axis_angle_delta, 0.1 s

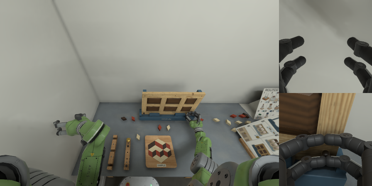R 592 -458 99, 100 -3 -3, -3 -98 20, 0, tips 18 -8 131, 18 5 131, -18 6 129, -18 -6 128. L 355 364 371, 39 83 -40, -70 55 45, 66, tips 19 41 146, 18 -41 147, -18 -41 146, -18 41 146. Base. Head 0 45. Camera 109 0 827, 71 0 -71, 0 -100 0

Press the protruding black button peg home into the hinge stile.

right position: -1.1 0.2 0.1; rotation: -0.44 0.00 0.90 2.2; gripper: 0.7; thumb: 0.0 -0.7 0.0; index: 0.0 0.9 0.0; middle: 0.0 0.9 0.2; ring: 0.0 -0.8 0.2
left position: 0.3 -0.1 -0.1; rotation: -0.25 0.97 0.01 0.2; gripper: 6.6; thumb: 0.0 0.0 0.0; index: 0.0 0.0 0.0; middle: 0.0 0.0 0.0; ring: 0.0 0.0 0.0
base: 0.0 0.0 0.1
